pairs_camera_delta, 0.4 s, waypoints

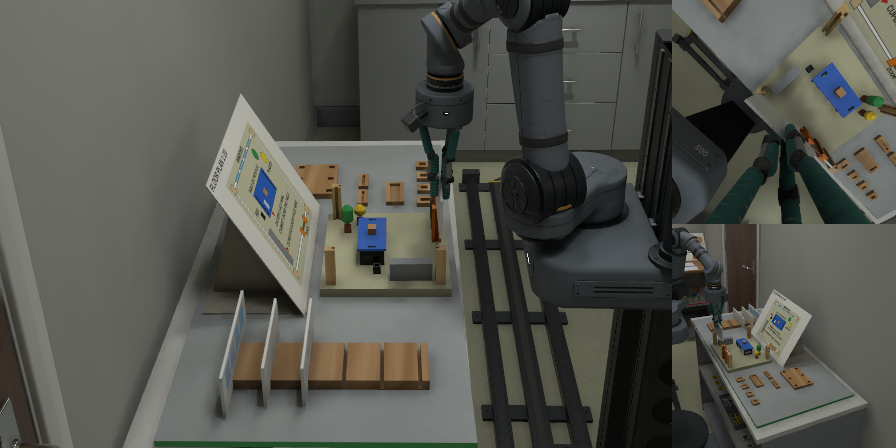R 193 -63 1700, 3 88 47, -100 0 5, 9. Base. Camera 958, -4 -87 -48

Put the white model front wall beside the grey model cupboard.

position x=+2 y=+7 z=+8 rotation rx=+0.5 ry=+0.1 rz=-0.2 grip=-9
